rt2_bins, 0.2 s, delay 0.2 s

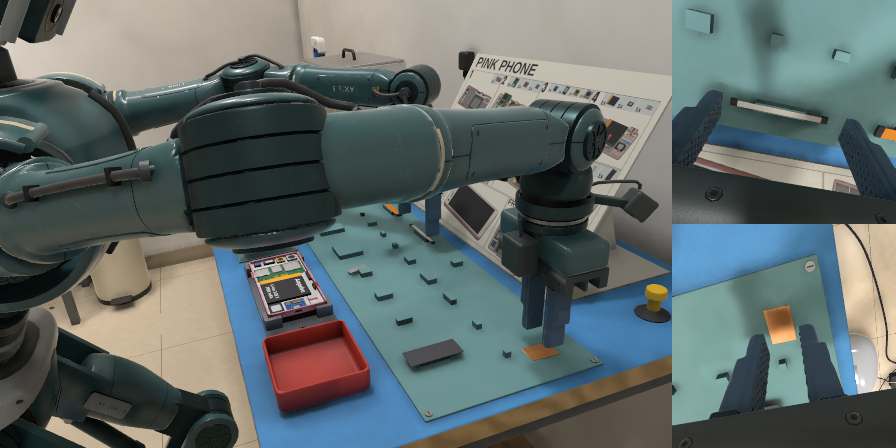R 550 -361 37, 0 0 -100, -5 -100 0, 25. L 566 -33 38, 0 1 -100, 1 100 1, 91. Base. Camera 222 -735 376, 26 88 -40, 95 -31 -9

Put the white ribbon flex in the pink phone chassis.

0 128 128 128 128 128 128 197 128 128 120 128 128 128 44 128 128 128
